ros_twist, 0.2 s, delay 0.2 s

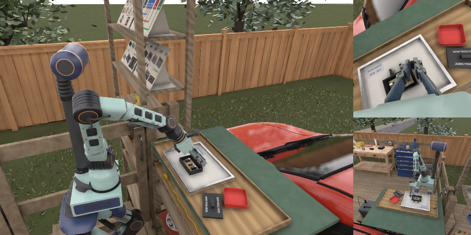R 499 -76 963, 62 -6 -78, -11 -99 -1, 13. Camera 119 -931 1678, 25 85 -46, 96 -27 1

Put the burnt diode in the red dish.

twist: {linear: {x: 0.096, y: -0.202, z: -0.015}, angular: {x: -0.03, y: -0.02, z: -0.70}}
gripper: {position: 0.000}
